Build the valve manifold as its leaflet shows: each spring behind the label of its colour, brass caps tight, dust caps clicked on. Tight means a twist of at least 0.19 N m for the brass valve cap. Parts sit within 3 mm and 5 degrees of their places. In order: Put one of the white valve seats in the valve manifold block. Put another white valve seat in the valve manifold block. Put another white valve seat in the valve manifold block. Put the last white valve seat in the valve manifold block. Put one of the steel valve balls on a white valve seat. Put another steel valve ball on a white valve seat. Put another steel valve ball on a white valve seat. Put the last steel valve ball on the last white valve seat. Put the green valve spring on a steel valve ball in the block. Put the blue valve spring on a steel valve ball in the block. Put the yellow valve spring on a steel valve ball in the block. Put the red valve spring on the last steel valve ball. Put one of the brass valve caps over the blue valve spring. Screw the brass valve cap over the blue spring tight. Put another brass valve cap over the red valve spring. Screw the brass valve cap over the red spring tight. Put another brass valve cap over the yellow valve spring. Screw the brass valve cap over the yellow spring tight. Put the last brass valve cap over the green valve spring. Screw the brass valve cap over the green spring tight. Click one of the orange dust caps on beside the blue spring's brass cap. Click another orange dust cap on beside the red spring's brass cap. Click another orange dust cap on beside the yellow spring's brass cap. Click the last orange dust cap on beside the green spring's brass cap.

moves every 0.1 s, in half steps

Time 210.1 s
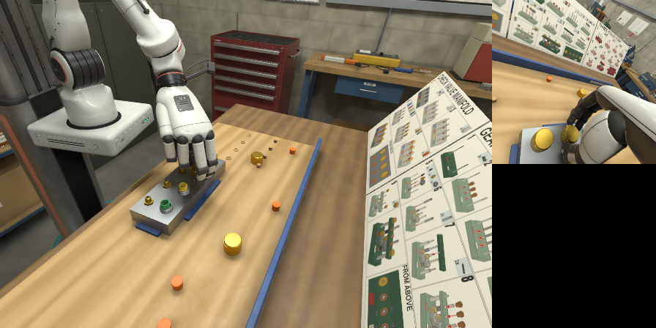C535 R476593380499600500551501414035t522538676i534595678m509594678r486557594l470556584e383470451

Rt500504500i500495500m500495500
Rt500502500i500499500m500499500
Rt500507498i499497499m500497499r500501497l500500498
Rt501513496i499494498m500495497r500500496l500500496
Rt501515496i499493498m500494497r500500496l501501496
Rt501515496i499492498m500493497r500500496l501501496
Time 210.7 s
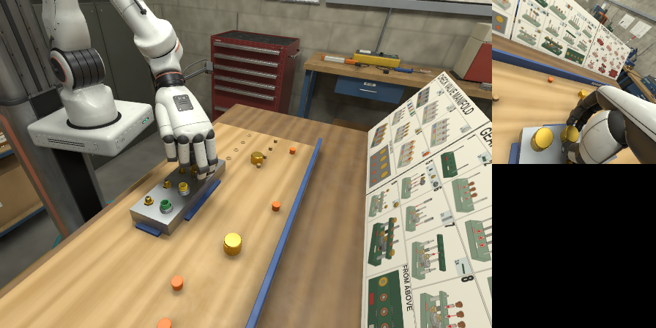C535 R476593380500600500552500415030t522540676i534592678m509592678r486557591l470556582e383470451

R499498502500514500500m500493498r500500496l501501496
R499498502500540500500r500500496
R500498500500560500500r500501496l500501497
R500498500500570500500r499501496l500501497
R500498500500582500500
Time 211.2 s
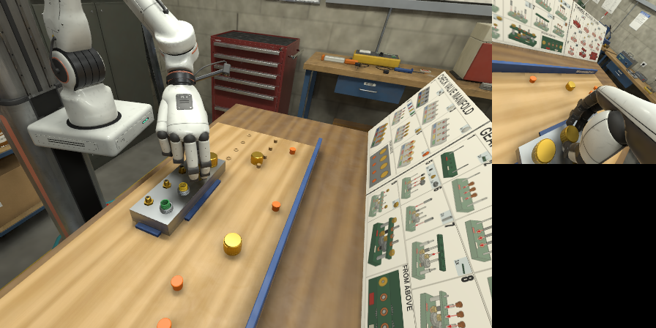C535 R476593380500600500515500401030t521541676i534592678m509592678r486558584l470558576e389471449

R500498500499594502500r499501497l500501497
R500498500499602502500
R500498500499606502500r500502498l500501498
R500498500501608503500
R501498498502608501500
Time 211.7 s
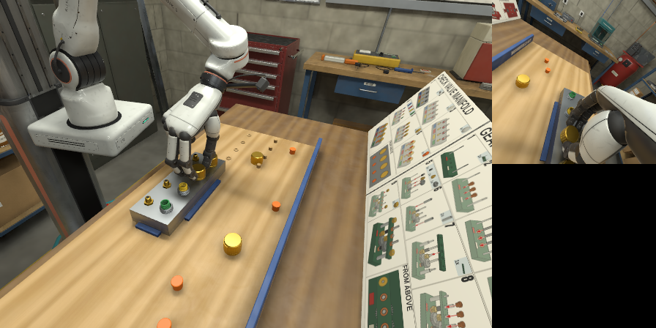C535 R476593380501600499436500423030t521541676i534592678m509592678r486559581l469559573e412480441

R501498498502610501500r500502498
R498498499502610501500
R498498499502608501500
R498498499501610498500
R498498499501612498500
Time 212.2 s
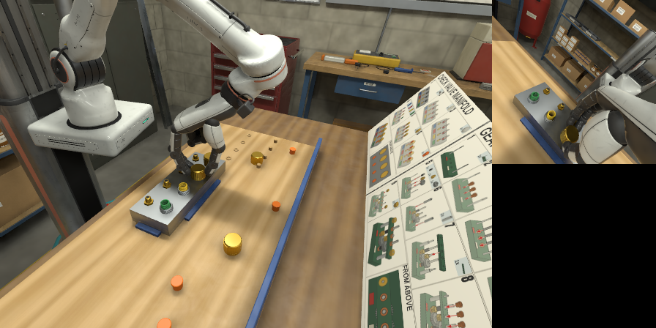C535 R477593380499600499401500515030t521541676i534592678m509592678r486561579l469559572e426494426

R498498499501608498500
R498498499502610496500t503515497
R498496499502600496500t502511498i499495499m500495498
R498496499502568496500t500504499i500498499m500498499
R497496501502526496500t499499500i500501500m500501500
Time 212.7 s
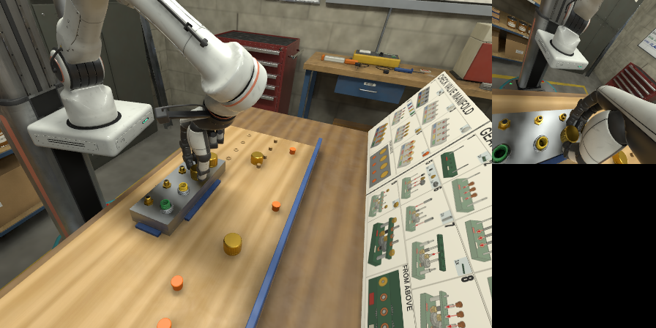C535 R477593380498600500458500591030t521541676i534592678m509592678r486561579l469559572e422497415

R499496502502506496500t500498500i500501500m500501500
Rt500498500i500502500m500502500
Rt500498500i500502500m500502500
R497498501501492498500i500502500m500502500
R497498501500454500500
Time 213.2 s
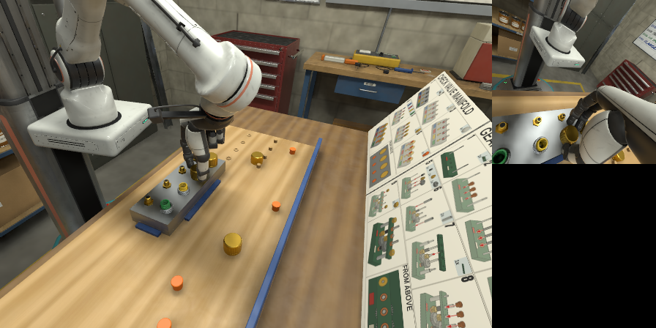C535 R477593380500600501459499591037t521537676i534595678m509595678r486561579l469559572e422496415

R499500502500412500500i500502500m500502500r500498505l501498504
R500500504499392502500r500499505l500499504
R498500504499390502500t501499500r500499504l500499504
R498498504499394502500r500498508l501498507
R498498504498392504500i499500500l501498506
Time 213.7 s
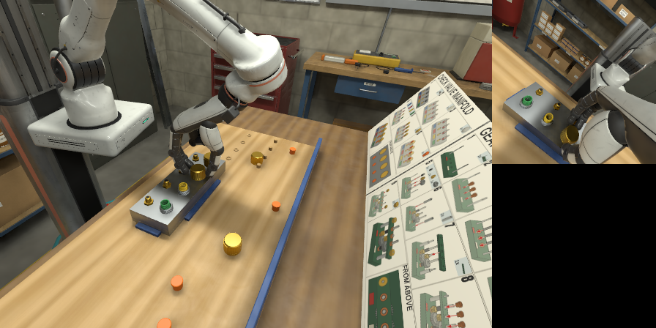C535 R477593380501600501403501523039t521536677i534597678m509597678r486559586l469557578e426494426

R498496504497390503500r499501505l500500504
R498496504497390501500r500500503l500500503
R499496502499392502500
R497498501499390502500r500499502
R497498501498392499500r500499502l501500501
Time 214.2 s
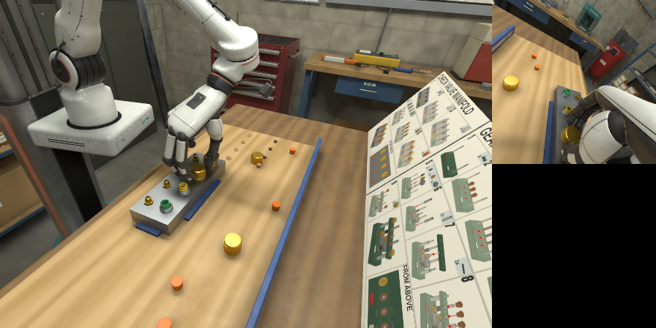C535 R477593380500600501423501436040t522536677i533597678m509597678r486558592l469556584e412480441

R497496503498394499500
R497496503498396499500
R497498503499400497500
R497498503499412497500
R497496503499424497500
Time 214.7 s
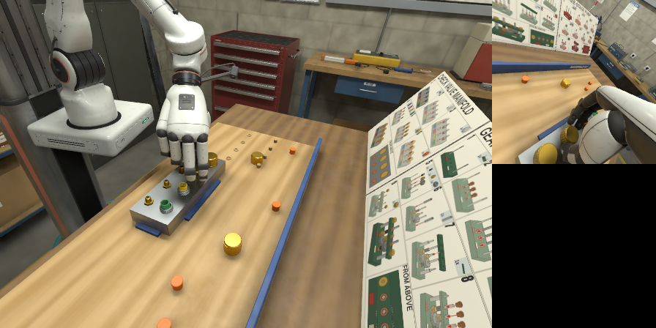C535 R476593380499600501510501401040t522536677i533597678m509597678r486557594l470556585e390471449

R497498503501428498500t500501500i500499500m500499500
R497498501502450496500t500505500i500495500m500495500
R499496497500478496500
R498496499499494497500t500504500i500495500m500495500
Rt500501500i500499500m500499500
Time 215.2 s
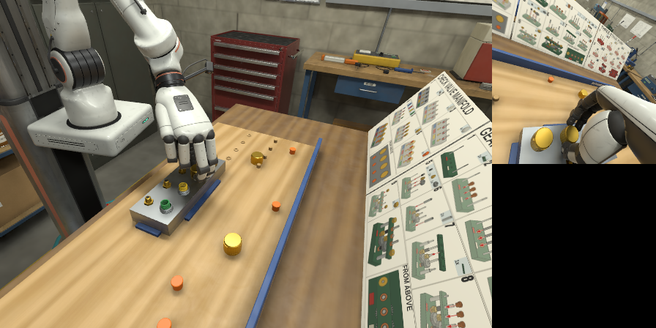C535 R476593380499600500552500415033t522539677i533593678m509593678r486557594l470556585e383470451

Rt500506499i500497499m500497499r500500498l500500499
Rt501512497i499494498m500495497r500500496l500500496
Rt501515496i499492498m500493497r500500496l501500496
R500500500500520500500r500500496l501501496
R500498500500546500500t501514496i499492498m500493498r500500496l501501496
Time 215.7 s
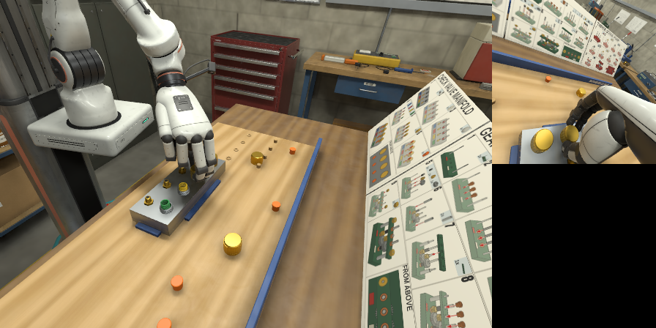C535 R476593380500600500548500412030t522541676i534592678m509592678r486557590l470556580e383470451

R500498500500562500500r500500496
R500498500500572500500r500501496l500501497
R500498500499586502500r500501496l500501497
R500498500499596502500
R500498500499604502500t501515496r499501496l500501497
